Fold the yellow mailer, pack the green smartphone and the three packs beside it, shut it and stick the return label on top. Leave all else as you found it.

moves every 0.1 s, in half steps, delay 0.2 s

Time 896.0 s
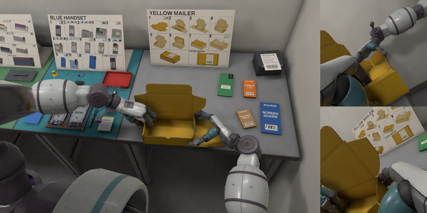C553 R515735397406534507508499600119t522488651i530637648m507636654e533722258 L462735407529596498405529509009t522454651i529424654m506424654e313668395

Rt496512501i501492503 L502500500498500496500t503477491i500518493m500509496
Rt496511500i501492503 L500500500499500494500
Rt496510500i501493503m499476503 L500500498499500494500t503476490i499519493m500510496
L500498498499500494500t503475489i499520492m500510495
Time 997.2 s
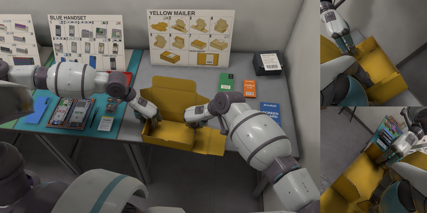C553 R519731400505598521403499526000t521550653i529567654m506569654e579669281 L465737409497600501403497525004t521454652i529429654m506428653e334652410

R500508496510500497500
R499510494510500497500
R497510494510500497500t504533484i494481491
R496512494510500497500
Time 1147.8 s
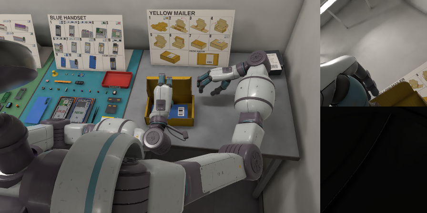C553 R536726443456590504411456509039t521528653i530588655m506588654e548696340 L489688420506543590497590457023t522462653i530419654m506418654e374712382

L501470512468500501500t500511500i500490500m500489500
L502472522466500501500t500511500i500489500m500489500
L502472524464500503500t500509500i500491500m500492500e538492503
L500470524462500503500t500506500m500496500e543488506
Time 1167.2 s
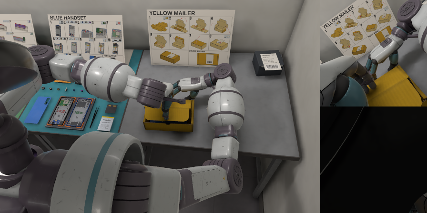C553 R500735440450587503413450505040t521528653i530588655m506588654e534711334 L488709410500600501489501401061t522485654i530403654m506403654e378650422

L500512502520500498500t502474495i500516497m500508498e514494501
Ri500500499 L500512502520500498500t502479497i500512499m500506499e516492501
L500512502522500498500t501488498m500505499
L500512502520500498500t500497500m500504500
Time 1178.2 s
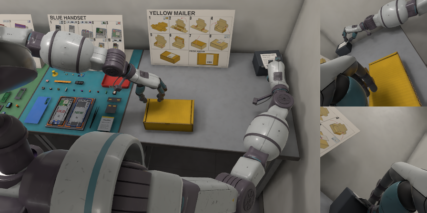C553 R615723471526555579501418557000t521550652i529568655m505567655e542711318 L471714427500600500401500485043t521474653i530410655m506411655e339619424

R501466484
R498458480
R500450482
R500446482
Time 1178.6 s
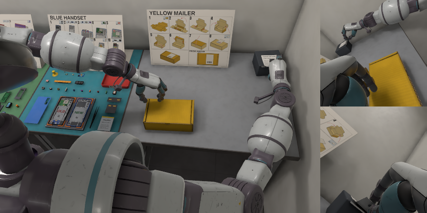C553 R615716468526556579501418557000t521551652i529566654m505566654e548709312 L471714427500600500401500485043t521474653i530410655m506411655e339619424

R502438480
R497438470500500500500e563444438
R488444457
R471456448
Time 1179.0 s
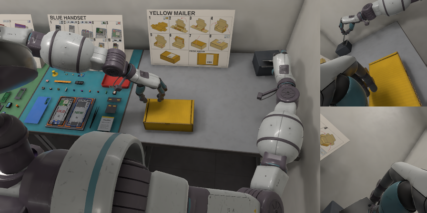C553 R615703463526556579501418557000t521551652i529566654m505566654e560699300 L471714427500600500401500485043t521474653i530410655m506411655e339619424

R445476448502500500500
R424492452504502500500i500491496m501494496
R410504458506502499500e497498436
R402508462506502499500e487510447
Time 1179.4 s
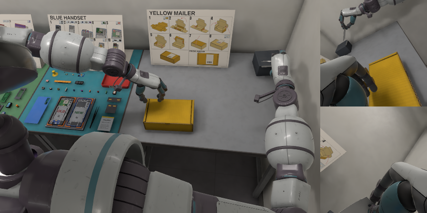C553 R604697452527555579502417556000t521550652i529566654m506566654e568689283 L471714427500600500401500485043t521474653i530410655m506411655e339619424

R400510462504502500500e484512451
R398510463504502500500e482512455
R400508462506500499500e478516460
R400510462506500499500e475524462
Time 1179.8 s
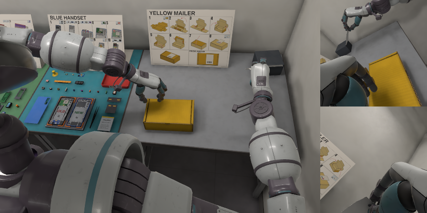C553 R582698444529552581502415553000t521551652i529567654m506566654e566690271 L471714427500600500401500485043t521474653i530410655m506411655e339618424

R400510462506502499500e471528466
R398510463504502500500e467530469
R398508463504502500500e461534471
R400508462504502500500e458538474 L500500500
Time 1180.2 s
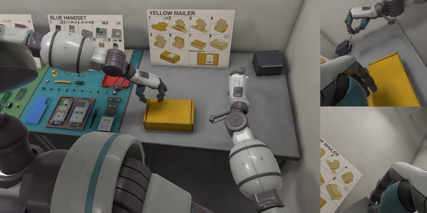C553 R560701435530549582503414550000t521551652i529567654m506566654e560695264 L471714427500600500401500485043t521474653i530410655m506411655e339619424

R401508464506502501500e441550473
R399508465e431556472
R398510463504500500500e431550472
R400510462506502499500
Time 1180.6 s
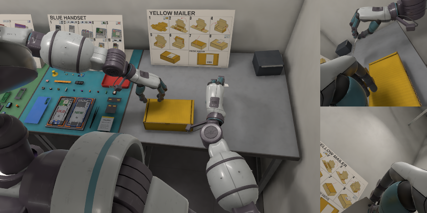C553 R538702427531546583504412547000t521551652i529567654m506566654e548705258 L471714427500600500401500485043t521474653i530410655m506411655e339618424

R400508462506502499500
R400510462504502500500
R400508462504500500500
R400508462506500499500
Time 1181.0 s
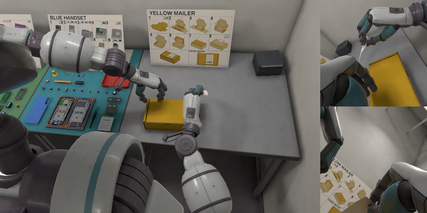C553 R516705419533543584504410544000t521551652i529567654m506566654e533714252 L471714427500600500401500485043t521474653i530410655m506411655e339618424

R401510464506502499500
R415506471
R454504484502500500500
hold
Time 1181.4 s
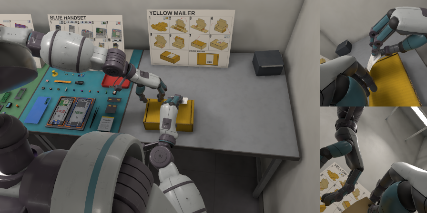C553 R495706411535540585505409541000t521551652i529567654m506566654e518720247 L471714427500600500401500485043t521474653i530410655m506411655e339618424

hold
hold
hold
hold
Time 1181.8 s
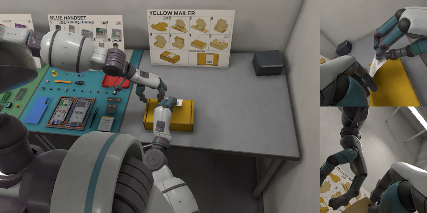C553 R493707410534539585505409540000t521551652i529567654m506566654e517721247 L471714427500600500401500485043t521474653i530410655m506411655e339618424

R500502498t501513495m500494497
hold
hold
hold
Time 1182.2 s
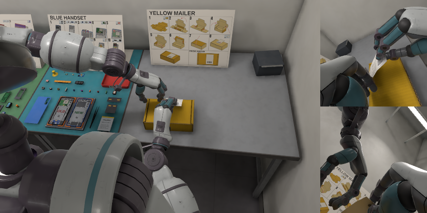C553 R493707410534539585504409540000t521551652i529567654m506566654e517720246 L471714427500600500401500485043t521474653i530410655m506411655e339619424

hold
R500512500502498500500
R500524498504496500500e499496492
R502530496506496499500
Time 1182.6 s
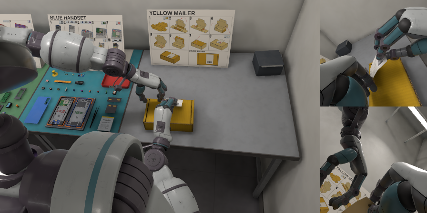C553 R493708410534539586504408540000t521551652i529567654m506566654e518720246 L471714427500600500401500485043t521474653i530410655m506411655e339618424

R501526494
R499526492
R497526492
R497528490
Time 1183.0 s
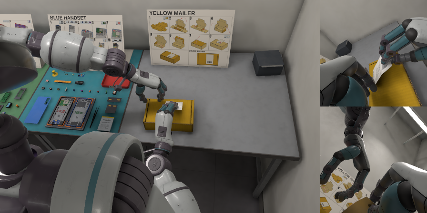C553 R493713409532536587503407537000t521551652i529567654m506566654e518719244 L471714427500600500401500485043t521474653i530410655m506411655e339618424

R499528490
R499528492
R499524494
R500514496
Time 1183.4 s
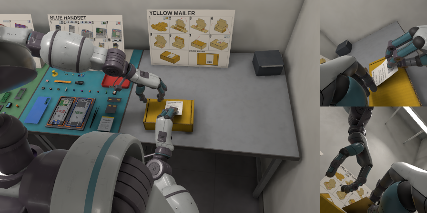C553 R493720407532536587503407537000t521551652i529567654m506566654e519718243 L471714427500600500401500485043t521474653i530410655m506411655e339618424

hold
hold
hold
R500500502t500512496 L534504493t500496500i500503500m500505499
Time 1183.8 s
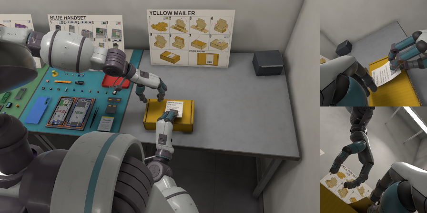C553 R493721406532536587503407537000t521551652i529567654m506566654e519718243 L471714427500600500401500485043t521474653i530410655m506411655e339618424

R500500504 L565506488t500495500i500505500m500506499
R503502506 L579510487t500495500e571514512
R504502506 L575510488t500499500i500501500m500501500e571512510
L563514487t500494499i500504499m500502500e561516507
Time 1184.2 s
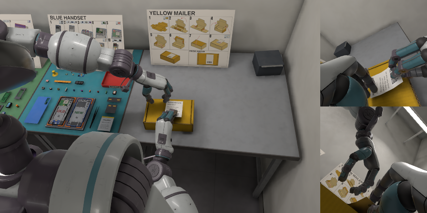C553 R493721407532536587503407538000t521550652i529566654m506566654e518718243 L482715425499600499401499485033t521469653i530415655m506416654e350621426

R498500500 L547518490t500499500i500502500m500501500e547520504
L532518493502500498500t500495499i500504499e530518501
L520522494t500501500i500499500m500499500
L510522497i500499500
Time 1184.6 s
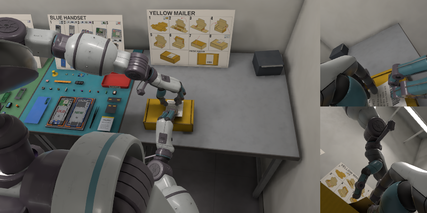C553 R493722408532537587503407538000t521550652i529567654m506566654e518719243 L494719423499600500401499485028t522466653i530417654m506417654e361624427

L504520498t500502501i500499501
L500516500
L500518500i500499500
L498518502t500495499i500502499m500502500
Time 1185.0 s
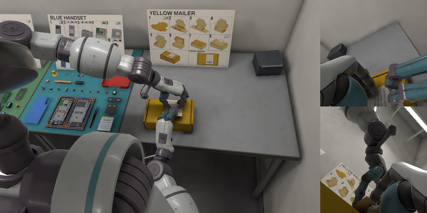C553 R493722408532537587503407538000t521550652i529566653m506566654e518719244 L495722422500600500401500485030t522467653i530417655m506416654e363627426

L498516502t500493499i500504499m500503500
Rt501515495i500493498 Lt500494499i500503500m500502500
Lt500495499
Rt501512496i500495498m500495498 Lt499498499m500499500
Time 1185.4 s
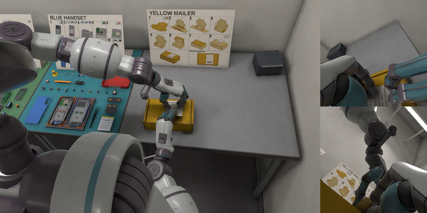C553 R493722408532537587503408538000t521549653i529565653m506566654e518719244 L495723422499600500401499485026t522466653i530419654m506419654e363627426

R502494500t500504499i500499499m500498499 L500516502t499499500i500499500
R502492502t500500499i500501500m500501500
R500492502t500500499 Lt499499500m500499500
R500492500i500502500m500502500
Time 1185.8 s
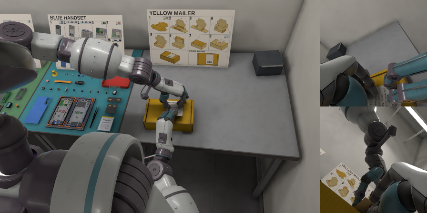C553 R493721408532537587503407538000t521545654i530565653m505566654e518719244 L495723422499600500401499485027t522466653i530419654m506418654e363628426

R500492500t499503499 Lt499499500
R502492500t499503499i500504500m500503500 Li500498501
R501494494t500500499i500508501m500508500
R499496486t500497498i500510501m500510500
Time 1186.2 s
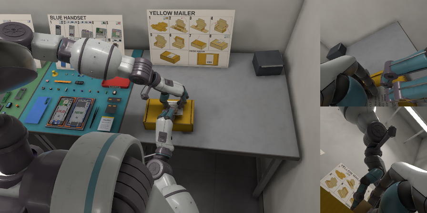C553 R493720408532537587503407538007t521540654i530567653m505568654e518719244 L495723422500600500401500485027t522467653i530420654m506418654e363628426

R499498484 Lt499500500
R498496482
R498498480i500502500
R496498478t498505498
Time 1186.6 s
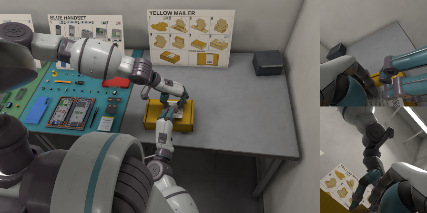C553 R493720406532536587503407537023t523534654i530577654m505578654e519718242 L495723422500600500401500485028t523467653i530420654m506418654e363628426

R498496474
R499492468t497506498
R503488462t497507498
R503486460t497508498e519470468
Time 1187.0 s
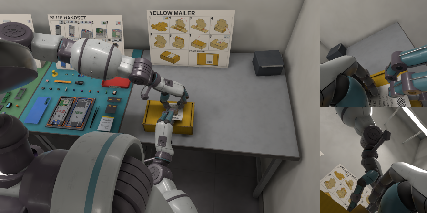C553 R493719402532536587503407537024t523533653i530578654m505578654e519716238 L495723422500600500401500485027t524466653i530420654m506418654e363628426

R502490472t497510497e516478479
R501494486e505490488
Rt497511497
Rt496511497
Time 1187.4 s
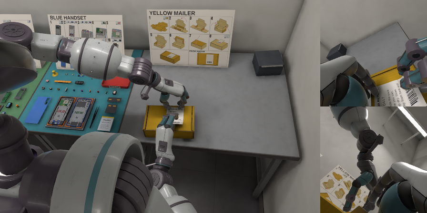C553 R493718397532536587503407537024t522534653i530578654m505578654e522712234 L495723422500600499401500485027t524466653i530420654m506417654e363628426

Rt496511497
R500500496t497511498
R500504496 L496514504
R500508498t497509498 L496504502
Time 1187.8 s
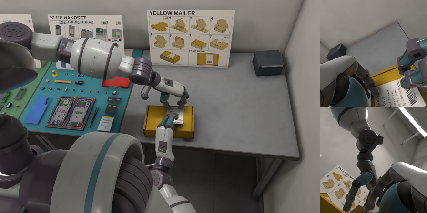C553 R493718397532536587503407537020t521538653i530578654m505578654e522712234 L495723422500600499401500485027t524466653i530420654m506417654e363628426

R500508498 L496494498
Rt498503499 L499488486
R500502498t499500500 L502484472500498500500t500501500i500499500e500492500
Rt500497501 L501490462t500501500i500499500e502498500
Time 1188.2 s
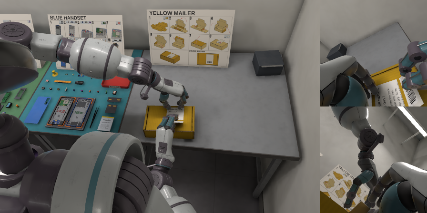C553 R493719396532536587503407537012t519546651i530578654m505578654e522712234 L495722421500600500401500485028t522466653i530418655m506417654e362628426

R502502500t501496501 L501498462500498500500e500510498
Rt501495501 L501508470500498500500e502514498
Rt501495501 L501514484e504512500
Rt501494501 L499520492e502514500
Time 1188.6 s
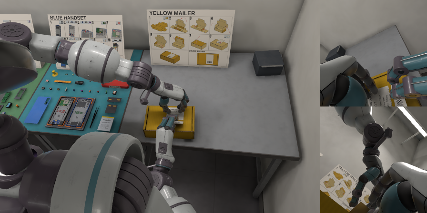C553 R493719396532536587503407537015t520543652i530578654m505578654e522712234 L495721414500600500401500483030t521467653i530417655m506417654e362629426

Rt501494502 L500520498e502514500
Rt501494502 L500518502e502512498
L498522500m500499501e502514498
Rt502496501 L498524500
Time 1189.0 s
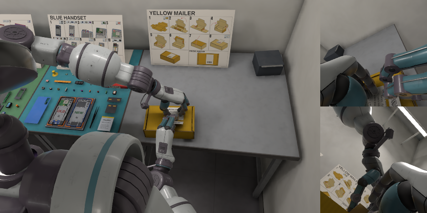C553 R493719396532536587503407537019t520539653i530578654m505578654e522712234 L495723412500600500401500483029t521467653i530418654m506418654e363631426

Rt502498500 Li500498500
Rt500501499 Lm500498501
Rt500502499 Lt500500501
hold
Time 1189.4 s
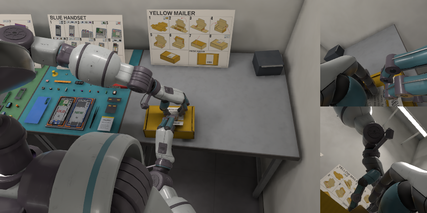C553 R493720396532537587503407538022t522536654i530578654m505578654e522712234 L495723412500600500401500483029t521468653i530418654m506418654e363631426

Li500497501
R502500504 Lm501497502
R504500506
hold
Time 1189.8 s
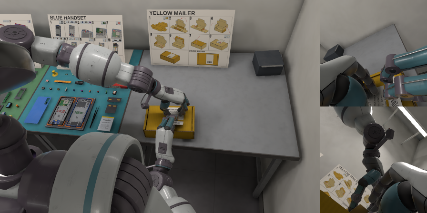C553 R493720396532536587503407537021t522537653i530578654m505578654e522712234 L495723412500600500401500483029t521467653i530417654m506417654e363630426

Li500497501m500497502
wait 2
R502498502500498500500t500498500i500503500m500502500 Lm500496502
R502496500500496500500m500503500
R502494500500496502500t500496500i500504500m500504500 Lt500501500
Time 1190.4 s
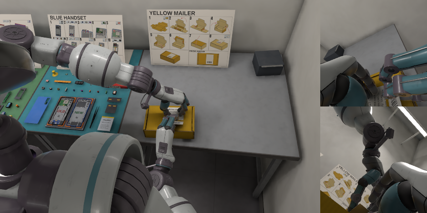C553 R493719396532536587503407537021t522537653i530578654m505578654e523711234 L495723412500600500401500483029t521467653i530418654m506418654e363631426

R502494500500496502500t500498500 Li500496501
R502494500500496502500t500496500i500504500m500504500
R502496500500494502500t500498500i500502500m500502500 Lt500501500
R502496498500492502500t500495500i500505500m500504500 Lm500495502
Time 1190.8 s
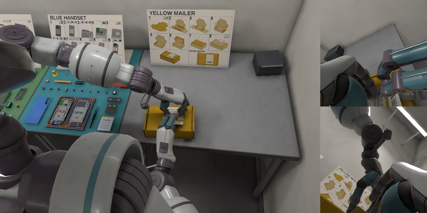C553 R493718396529536588503407537028t522534653i530582654m505583654e525710234 L495723412500600500401500483029t521467653i530418654m506418654e363631426

R504496498500492504500t500498500i500502500m500502500
R504498498500492504500t500495500i500505500m500505500 Lt500502501m499495503
R504498496498492504500t500498500i500502500m500502500
R504496496498492504500t500495500i500505500m501505500 Li500495501
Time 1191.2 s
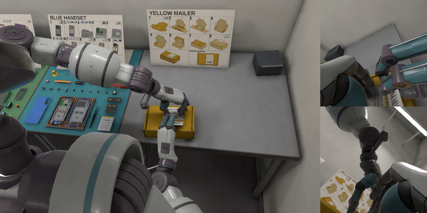C553 R493717395523537590503407537036t521530653i530586654m505586654e531706234 L495723412501600500401501483029t521467653i530418654m506418654e363631426

R504496498500492504500t500498500i500501500m501502500 Lm500494503
R504498500500490504500t500495500i500504500m500505500
R504498498500490504500t500498500i500501500m500501500
Rt500495500i500505500m500504500
